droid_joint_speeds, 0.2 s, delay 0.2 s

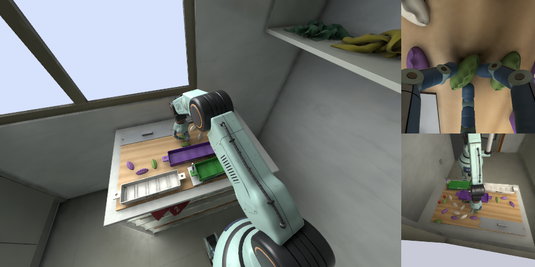R joints -10 56 67 -2 50 -140, 621 110 853, 2 -1 -100, -88 47 -2, 26, tips 0 -24 146, 17 11 145, -17 10 144. Torso joints 302. Base. Camera 44 185 1552, 62 -21 -76, -32 -95 0

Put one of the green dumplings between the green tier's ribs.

[0.00, -0.10, 0.02, 0.00, 0.07, 0.00, 0.92, 0.000, 0.000, 0.000, 0.000, 0.000, 0.000, 0.000, 0.000, 0.000, 0.000, 0.000, 0.000, 0.00]
